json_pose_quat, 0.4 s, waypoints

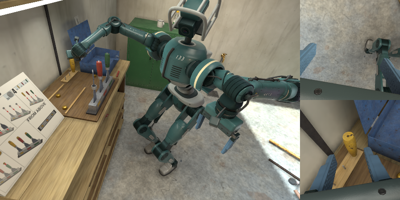R 531 -502 945, -1 -82 -57, -100 1 0, 48. L 310 471 1043, 0 0 -100, 0 -100 0, 110. Base. Camera 755 639 1481, -50 -61 -61, -82 55 13
{"right": {"position": [0.531, -0.502, 0.945], "rotation": [0.329, 0.624, -0.630, 0.324], "gripper": 0.048}, "left": {"position": [0.310, 0.471, 1.043], "rotation": [0.000, 1.000, 0.000, 0.001], "gripper": 0.110}, "base": [0.000, 0.000, 0.000]}

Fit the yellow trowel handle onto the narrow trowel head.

{"right": {"position": [0.538, -0.565, 0.881], "rotation": [0.355, 0.572, -0.678, 0.295]}}
